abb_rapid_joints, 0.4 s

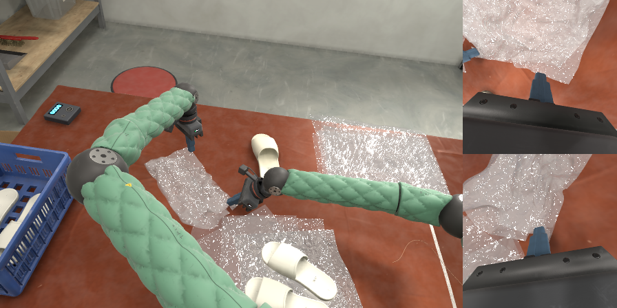R joints 74 -1 -96 79 76 -41 -1, 715 428 17, 7 64 -76, 99 -12 -1, 0. L joints 101 56 -120 71 110 -77 143, 858 596 104, -11 -11 -99, 71 68 -16, 0. Torso joints 487. Camera -11 397 1004, 69 4 -72, 13 -99 7
T_ROB_R: MoveAbsJ [74.2,-1.4,-96.2,78.8,76.2,-40.7,-1.4], vmax, fine, tool0;
T_ROB_R: g_MoveTo 0.0;
T_ROB_L: MoveAbsJ [100.9,56.3,-119.6,71.2,110.3,-77.4,143.2], vmax, fine, tool0;
T_ROB_L: g_MoveTo 0.0;
Set_torso [487.3];

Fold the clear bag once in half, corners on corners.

T_ROB_R: MoveAbsJ [74.7,-1.5,-95.9,78.8,76.3,-41.4,-1.2], vmax, fine, tool0;
T_ROB_L: MoveAbsJ [96.1,52.1,-120.0,65.3,108.2,-71.0,142.0], vmax, fine, tool0;
Set_torso [489.6];
